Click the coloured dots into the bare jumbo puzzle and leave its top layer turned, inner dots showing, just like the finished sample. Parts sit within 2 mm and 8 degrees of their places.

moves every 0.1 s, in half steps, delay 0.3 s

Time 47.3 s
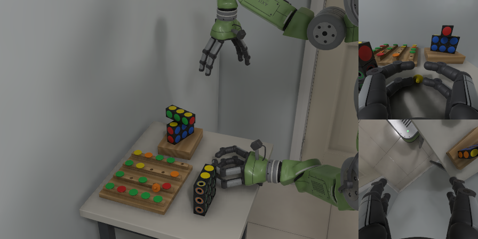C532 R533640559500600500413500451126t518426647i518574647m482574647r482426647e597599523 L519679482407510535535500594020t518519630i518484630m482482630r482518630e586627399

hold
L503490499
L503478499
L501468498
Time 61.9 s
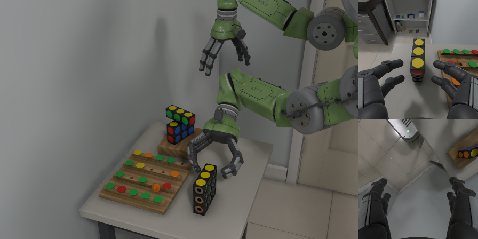C532 R533640559500600500413500451126t518426647i518574647m482574647r482426647e597599523 L516669461470556423407500536058t518537637i518463637m482463637r482537637e570614444

L500502491500502500500t500498497i500503496m500503496r500498496
L497508483500506500500t500495493i500505493m500505493r500495493
L494518471i500505494m500505494e508514477
L488526464i500505497m500505497r500496497e506512477
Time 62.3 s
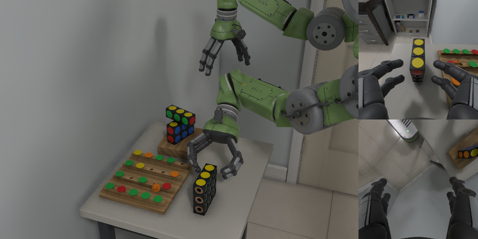C532 R533640559500600500413500451126t518426647i518574647m482574647r482426647e597599523 L516669461470556423407501536058t518537637i518463637m482463637r482537637e570614444

L484528462502502501500t500499499i500505499m500504499r500496499e504512478
L485524465t500499500e506512478
L490516473t500498500i500502500m500502500e503510484
L495510482t500497500e502506492
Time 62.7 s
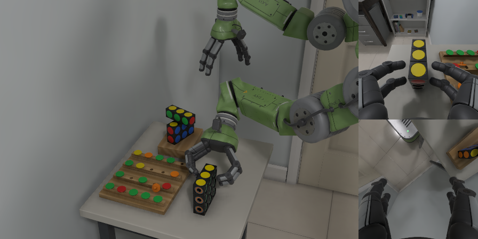C532 R533640559500600500413500451126t518426647i518574647m482574647r482426647e597599523 L514673455468556423408501539047t518532630i518469631m482470631r482531631e572617440

Lt500500501e502504496
Lt500498500
L503500499t500498500
hold
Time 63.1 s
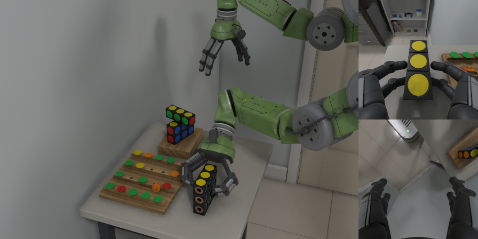C532 R533640559500600500413500451126t518426647i518574647m482574647r482426647e597599523 L512676450468556424408500539042t518530630i518472631m482472630r482528631e572619436

Lt500497500i500503500m500503500r500497500
L501500498t500492500i500505500m500505500r500492500
L499500497t500491500i500505500r500493500
Lt500497500i500505500m500505500
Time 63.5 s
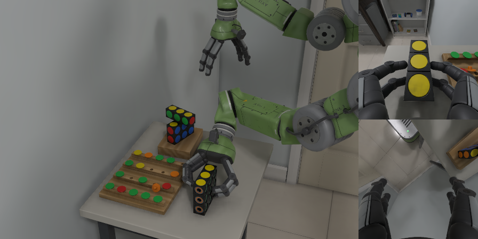C532 R533640559500600500413500451126t518426647i518574647m482574647r482426647e597599523 L512677450468556424408500539040t518528631i518472631m482472630r482528631e573619436

Lt500499500i500505500m500505500r500495500
Lt500505500i500500499m500505500
L503498499t500501499i500503499m500502499r500497499
L503490499t500497498i500509496m500508496r500491496
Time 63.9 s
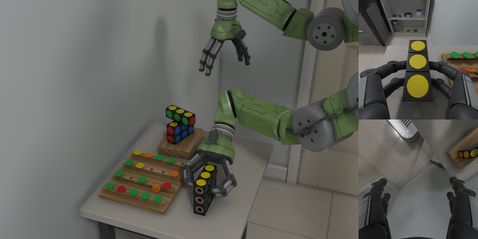C532 R533640559500600500413500451126t518426647i518574647m482574647r482426647e597599523 L511677450468556424408500539028t518521631i518477631m482478631r482522631e573619436

L502476501503498503500t500492496i500514493m500513493r500486492
L502458505516496509500t500492496i500513493m500514493r500485492
L505448509530494516500m500513494
L509458515545492521500
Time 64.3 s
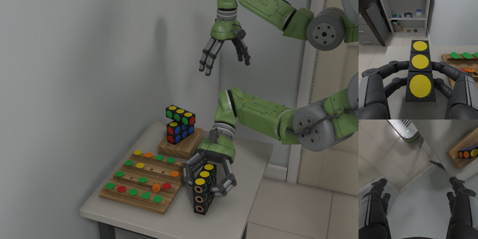C532 R533640559500600500413500451126t518426647i518574647m482574647r482426647e597599523 L512675450468556424408500539026t518522630i518480630m482479630r482520631e573619436

L510476518557486524500
L509490519562482524500
L508496521563480520500t500494497
L507500523563480516500
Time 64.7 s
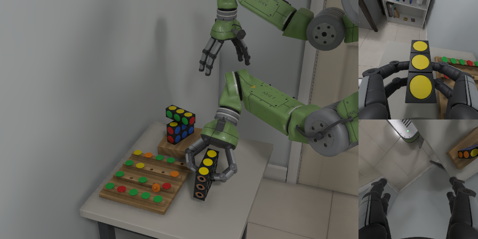C532 R533640559500600500413500451126t518426647i518574647m482574647r482426647e597599523 L513667453463569438408479532024t518521629i518481629m482480630r482520630e577617429

L508500521565478512500
L510498522565476508500
L510498522564476505500
L510500522564474501500
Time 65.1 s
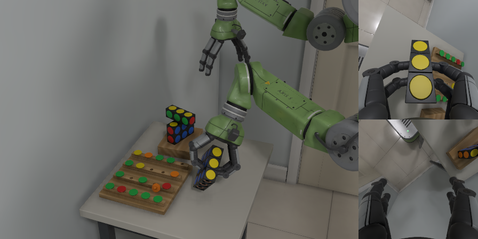C532 R533640559500600500413500451126t518426647i518574647m482574647r482426647e597599523 L514667459458585468410457503024t518521629i518481629m482480630r482520630e584617418

L510500520564474494500
L510502522566474491500
L510506522563476487500
L509520519558478485500
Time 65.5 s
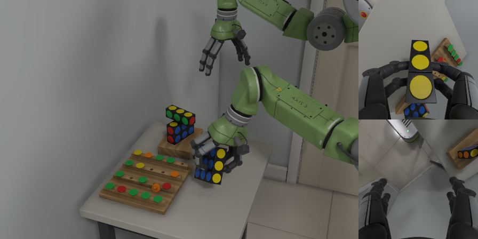C532 R533640559500600500413500451126t518426647i518574647m482574647r482426647e597599523 L515667465458591502414461467024t519521629i518481629m482480630r482520630e593617409

L509534515549482485500
L506540511534488489500
L504540506519494493500
L504530502508498497500
